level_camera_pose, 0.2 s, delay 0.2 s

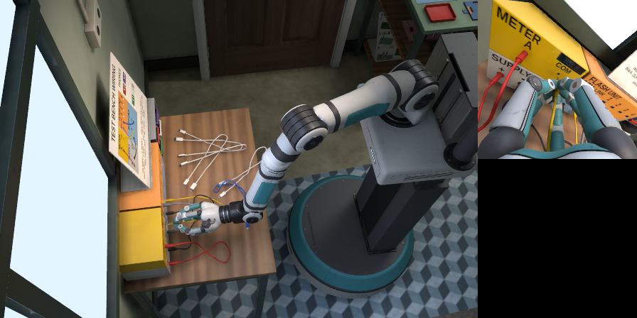R -210 1454 589, -97 22 -8, -1 30 95, 5, tips 0 -12 145, 9 -3 146, 5 7 147, -6 8 146, -12 -4 146. Base. Camera 2360, 0 87 50, 100 0 0
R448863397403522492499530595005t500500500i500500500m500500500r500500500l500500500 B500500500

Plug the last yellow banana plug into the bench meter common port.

R446863397403521491498531595000t500512493i482506488m488484486r511484488l517507489
